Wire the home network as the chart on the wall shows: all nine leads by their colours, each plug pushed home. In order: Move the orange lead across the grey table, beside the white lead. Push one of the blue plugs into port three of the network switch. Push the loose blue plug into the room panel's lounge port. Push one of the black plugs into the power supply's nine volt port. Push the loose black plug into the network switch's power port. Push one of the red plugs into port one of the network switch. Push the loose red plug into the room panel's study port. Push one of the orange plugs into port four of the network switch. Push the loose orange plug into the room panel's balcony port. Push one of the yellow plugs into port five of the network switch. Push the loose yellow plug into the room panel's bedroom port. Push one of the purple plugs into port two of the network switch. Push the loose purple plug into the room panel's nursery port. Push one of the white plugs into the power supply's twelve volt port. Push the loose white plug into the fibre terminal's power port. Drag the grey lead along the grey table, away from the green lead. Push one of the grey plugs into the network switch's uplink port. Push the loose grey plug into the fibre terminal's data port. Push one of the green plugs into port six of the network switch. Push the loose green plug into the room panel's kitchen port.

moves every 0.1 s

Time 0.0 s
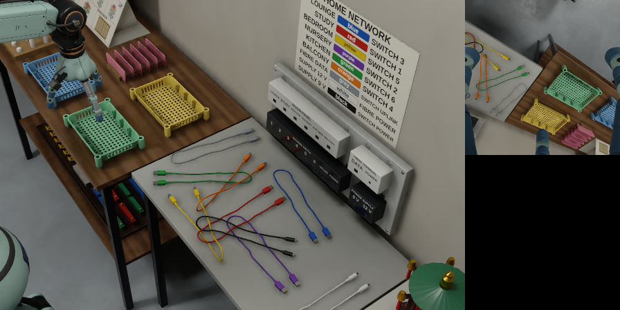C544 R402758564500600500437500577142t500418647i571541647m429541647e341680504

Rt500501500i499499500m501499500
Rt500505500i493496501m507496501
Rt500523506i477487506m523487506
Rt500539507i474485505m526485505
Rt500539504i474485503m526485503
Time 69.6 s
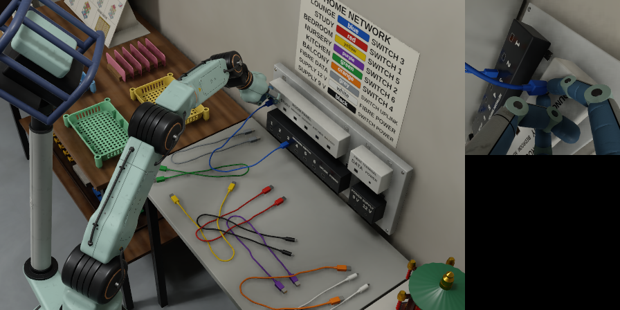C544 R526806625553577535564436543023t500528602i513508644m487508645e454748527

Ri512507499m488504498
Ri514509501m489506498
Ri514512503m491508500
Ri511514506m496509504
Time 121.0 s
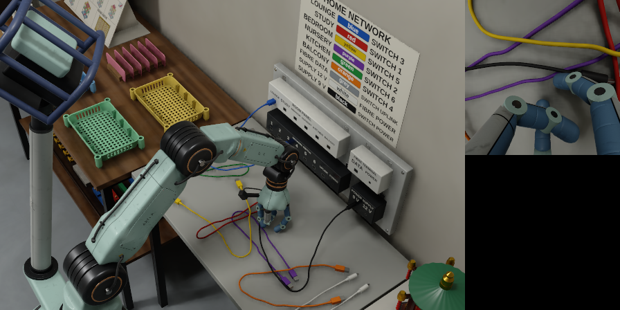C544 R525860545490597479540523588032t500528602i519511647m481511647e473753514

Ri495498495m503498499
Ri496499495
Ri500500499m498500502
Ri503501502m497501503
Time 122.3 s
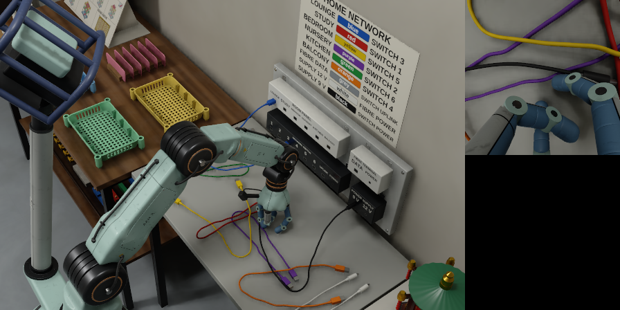C544 R525860545491597478540524588034t500528602i518510646m477511646e473753514

R500500501i501501501m500504502
Rm505503503
R501501501500499501500m511501502
Rm515499500
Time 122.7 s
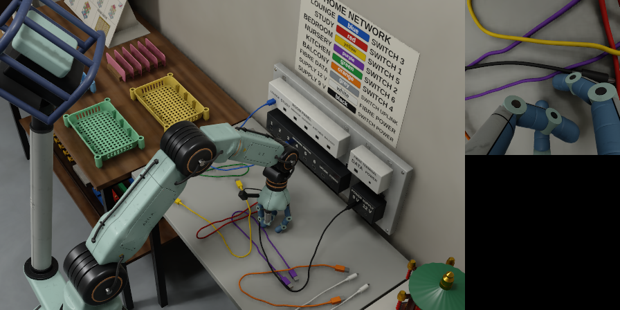C544 R525860545491597479540523589034t500528602i519511647m479512648e473753514

Ri499500499m517499497
Rm512498495
Rm503498495
Rm492499499
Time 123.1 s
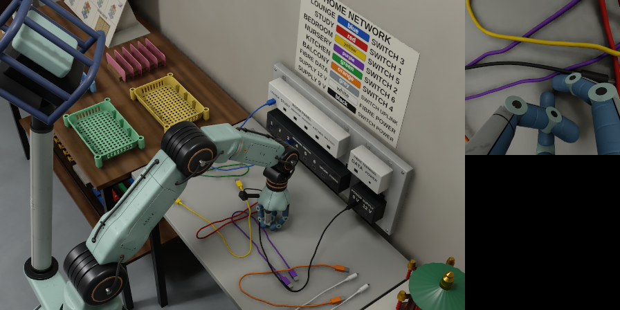C544 R525860545490597479540523589024t500528602i518511646m495510644e473753514

R500499500i501500501m488501502
R500498500
R499497501m494501502
R499498501500501499500
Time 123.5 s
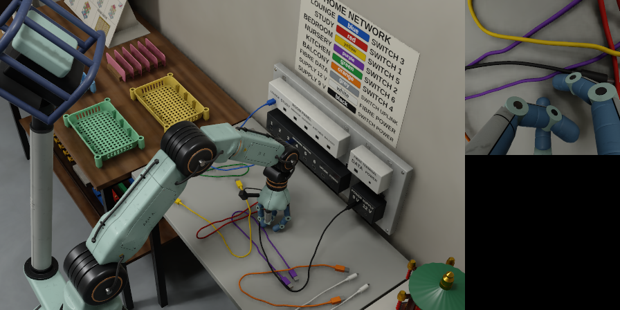C544 R525860545490597479540523589030t500528602i519511647m484510646e473753514

R500500500
R500500499500500500500
hold
R500500500
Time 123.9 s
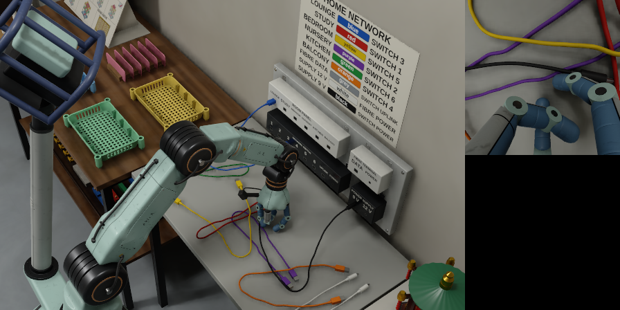C544 R525859545491597479540523589031t500528602i519511647m482510646e473752514

hold
R501503500
R501505500
hold
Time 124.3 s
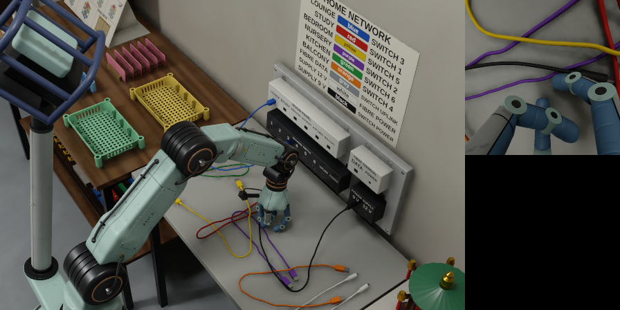C544 R525860545491597479540523589031t500528602i519510647m482510646e473753514

Ri499500499
Ri499501500
Ri499502500
Ri487494499m512493499
Ri482491493m517490493
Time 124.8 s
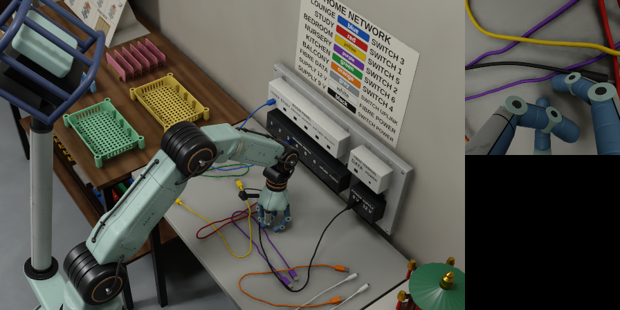C544 R525860545491597479540523589028t500528602i516510646m484509646e473753514

Ri485491494m515491494
Ri490494494m510494494
Rm506498497
Ri494499497
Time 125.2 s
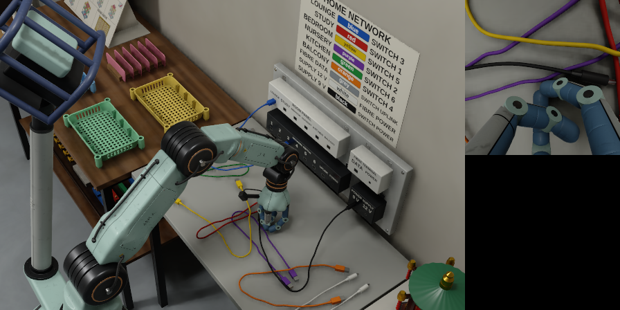C544 R525861545491597479540523589011t500528602i506502643m494501643e473753514

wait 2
Rt500500499
hold
Rt500500501
Rt500500501
hold
Ri487494489m513495489
Ri485493487m515494487
Rm515494487
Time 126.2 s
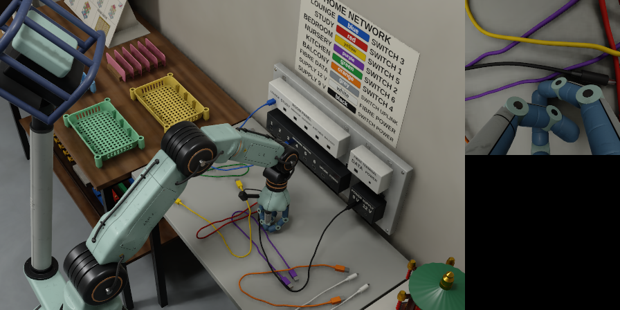C544 R525861545491597479540523589010t500528603i505498640m495498640e473753514

Ri484496487m516496487
Rt500500499i484497487m516497487
Ri484497486m516498486
hold
Rt500500501m516499488
Rt500500501
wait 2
Ri485499491
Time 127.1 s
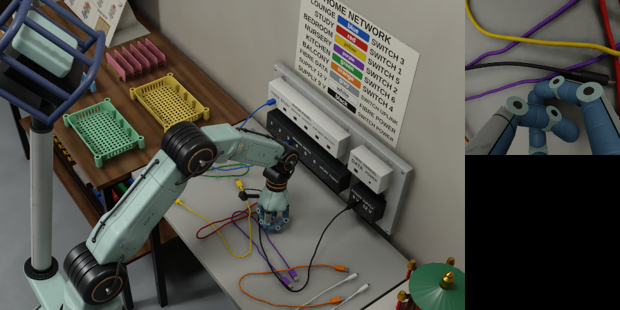C544 R525861545491597479540523589013t500528603i505495636m495494636e473753514

Ri484498489
hold
Rt500500499
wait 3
Rt500500501
hold
hold
R500492500
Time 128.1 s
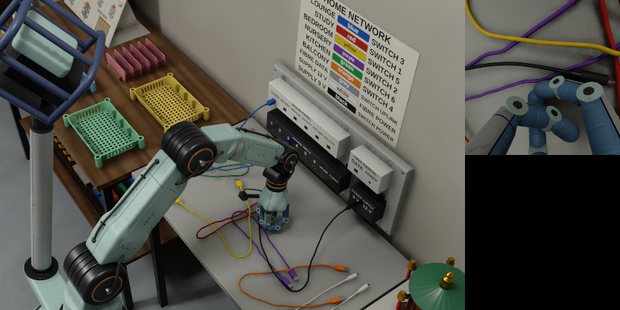C544 R525860545491597479540523589013t500528603i505495636m495494636e473753514

R500483501
R499475504500497500500
R498472509500492500500t500500499
R496477517500486501500
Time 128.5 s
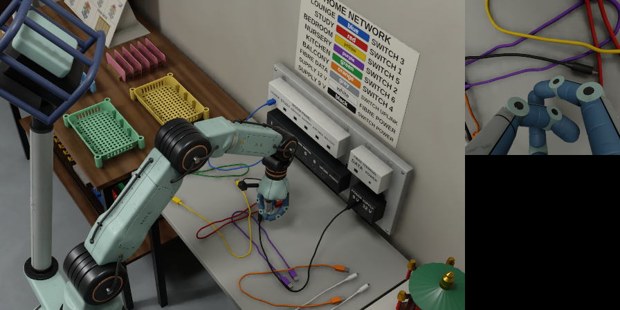C544 R524850548493597479533522592013t500528602i505495636m495494636e470750513

R494485522500483501500
R494491522500483500500
R495493518500485500500t500500501
R496495513500489500500
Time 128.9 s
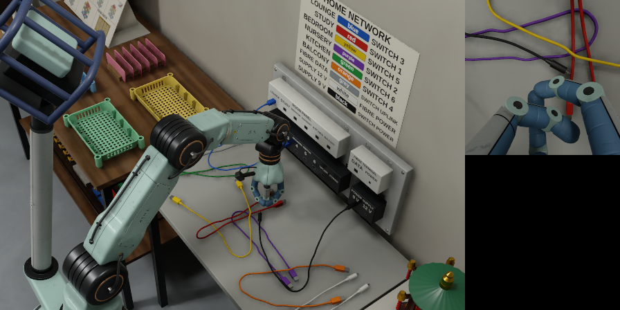C544 R522846556497597477510523597013t500528602i505495636m495494636e467749516

R497497510500492500500
R499498506
hold
hold
Rt500500499
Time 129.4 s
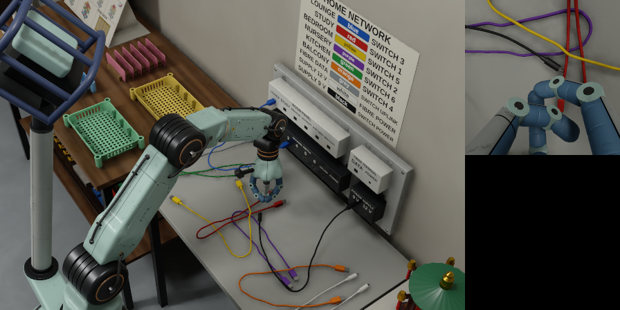C544 R522845559499597477505523597013t500528603i505495636m495494636e467750517

Ri499507506m500508506
R500500500500499500500i513515510m487516511
hold
hold
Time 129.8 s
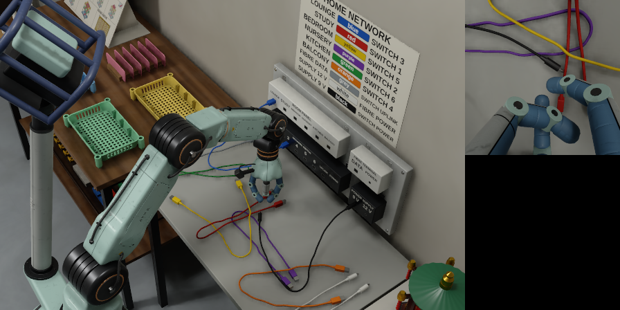C544 R522845559499597477504523597025t500528602i515508645m485508646e467750517

hold
hold
hold
hold
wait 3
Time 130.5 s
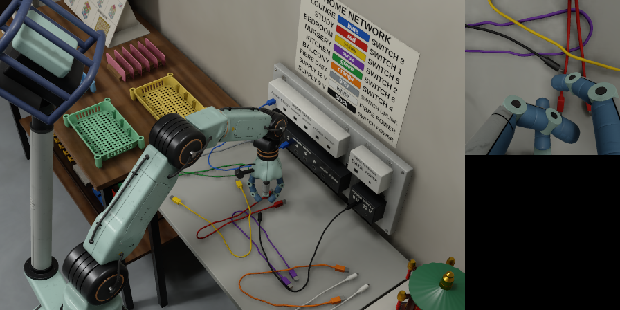C544 R522845559499597477504523597030t500528602i518510646m482510647e467750517

hold
R498509498
R497519497501501500500
R496526496
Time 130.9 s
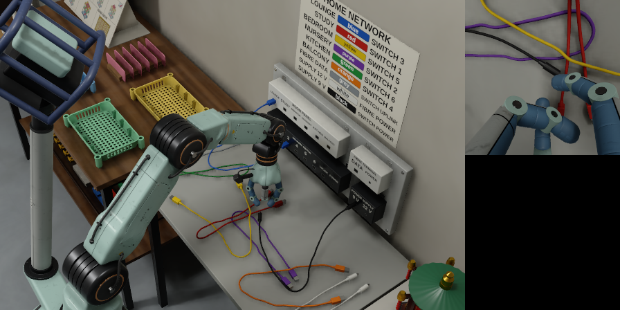C544 R521849558499597478505522597030t500528602i518510646m482510647e467750517

R496528496
R497524498
R500518499
R504511497500502500500
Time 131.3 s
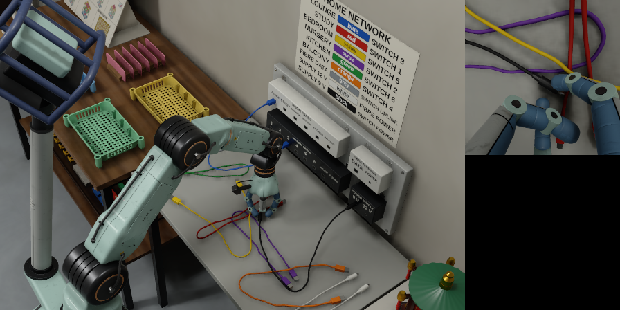C544 R520860557499598478505522597030t500528602i518510646m482510647e469753519

R509505495500504500500
R512501494500505500500
R513501494500506500500i500501501m498501501
R509501492500505500500m496501501
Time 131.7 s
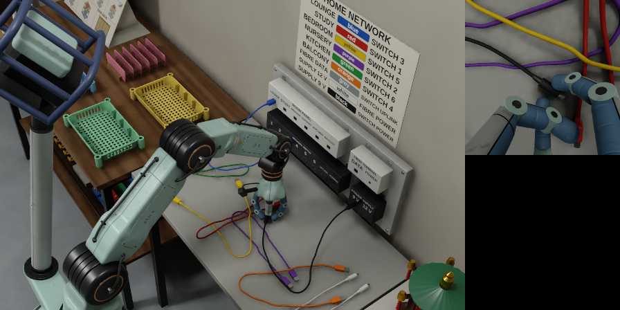C544 R525860554497598478512522597030t500528602i518510646m483510646e472755519

R503500491500503500500m495502502
R500501494i500502502m494502502
Ri500501501
Ri500500501m497500501
hold
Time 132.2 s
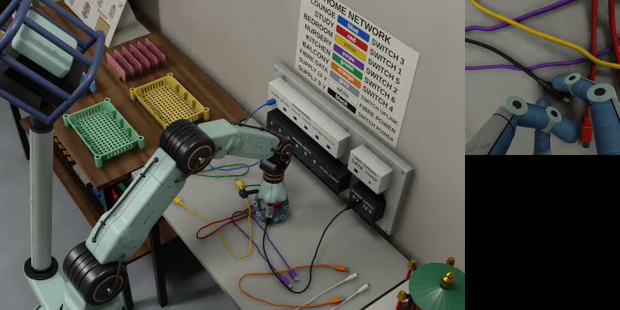C544 R525860552496598479515522596032t500528602i518511647m480511647e472754518

R500502499499501500500
R499502497499502500500
R497502495499503500500
R496502493499504500500
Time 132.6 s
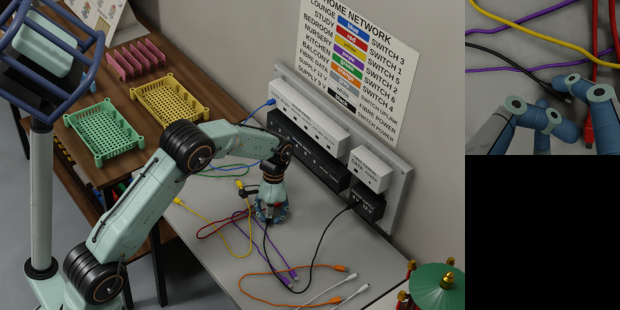C544 R525860551496597478518522596032t500528602i517511647m479511647e472754517

R496502494499504500500i502499499m503499499
R498502496i503499498m505499498
Ri504498498m507498498
Ri503499499m507499498
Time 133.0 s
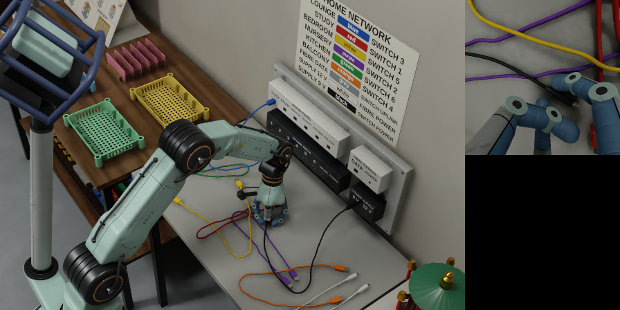C544 R524860549495597478521523595030t500528602i519510646m483510646e472753517

Ri500500501m505500500
Ri499501501m499501501
Ri498502501m496501501
R499501501500498500500i497503502m495501501
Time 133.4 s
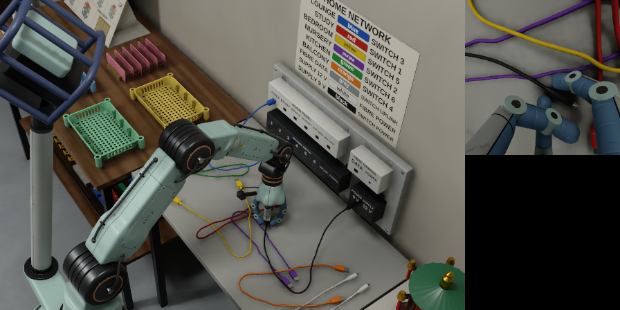C544 R524860549495597477521523595029t500528602i519509646m486510646e472753517

R499502502500496499500i496504502m496500501
R499502502i497505502m494501501
Ri498507502m494502501
Ri501510502m494503502
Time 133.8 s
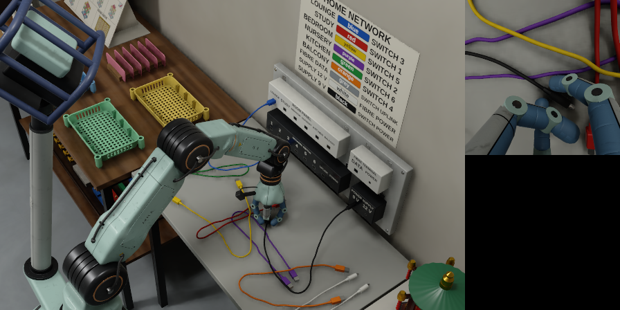C544 R523860550497597477518523596028t500528602i515508647m482510646e471753517

Ri505511502m495503502
Ri494501501m507497501
Ri482489490m517492496
hold
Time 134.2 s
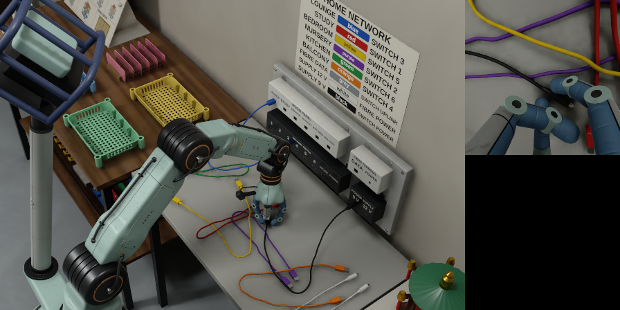C544 R524860550497597478518523596028t500528602i513511647m481509647e471753517

hold
Ri490499495m509499497
Ri495504500m506499498
Ri498507502m506498498
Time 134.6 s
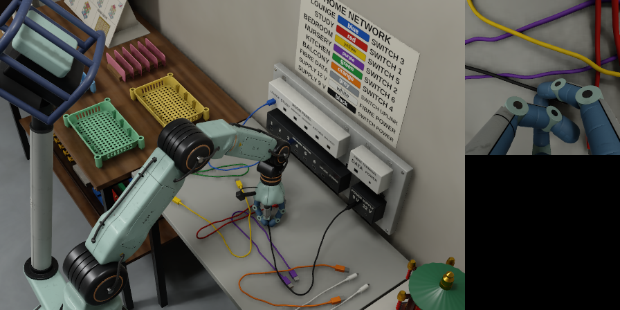C544 R524861550497597477518523596014t500528602i504500641m488505646e471753517

Ri499508502m506497497
Ri500508502m506496497
Ri500509502m505495497
hold
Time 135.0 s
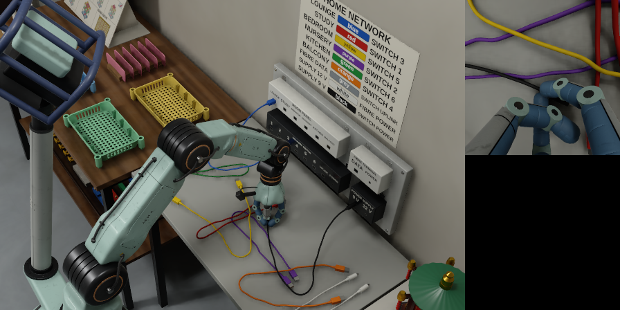C544 R524861550497597477518523596015t500528602i506504643m490503645e471753517

Ri496503499
Ri493499497m506499499
Ri491495495m508499499
Ri492492494m512498494
